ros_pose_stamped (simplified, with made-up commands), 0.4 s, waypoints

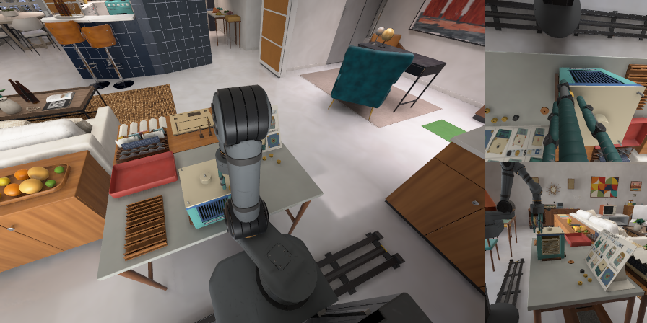R 427 22 247, 0 1 -100, -70 71 0, 48. Base. Camera 14 139 874, 62 -25 -74, -37 -93 0
pose: {position: {x: 0.4273, y: 0.0225, z: 0.2475}, orientation: {x: -0.379, y: 0.926, z: 0.002, w: 0.003}}
gripper: {position: 0.0483}
base: {forward: 0.0000, left: 0.0000, turn_left: 0.000}

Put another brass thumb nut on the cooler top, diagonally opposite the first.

pose: {position: {x: 0.4453, y: -0.0101, z: 0.2748}, orientation: {x: -0.482, y: 0.876, z: -0.010, w: -0.001}}
